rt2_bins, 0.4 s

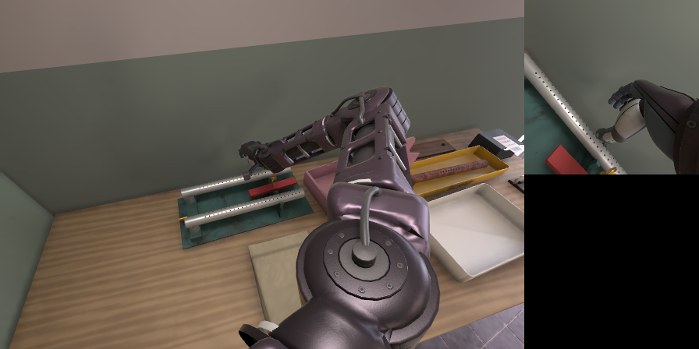R 470 -502 208, 26 -17 -95, 89 -35 31, 48, tips 12 9 104, 18 69 105, 4 70 105, -11 70 102, -23 71 92. Base. Head -54 48. Camera 97 -68 774, 40 -55 -74, -81 -59 0

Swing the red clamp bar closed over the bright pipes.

0 128 128 128 128 128 128 103 128 128 128 128 128 128 128 128 128 128 128 128 128 128 128 143 133 92 128 128
